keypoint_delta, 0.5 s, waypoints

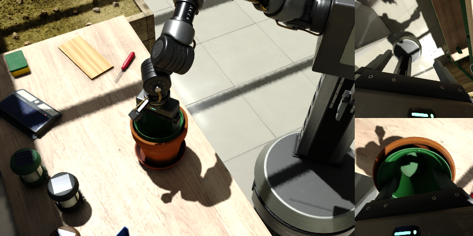R -65 976 731, -1 100 0, -89 0 45, 95. L 472 882 674, 0 100 0, -95 0 31, 110. Camera 1111, -1 79 61, 100 1 0

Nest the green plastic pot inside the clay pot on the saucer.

R497496499490499509514501494 L499500499499500500499500500
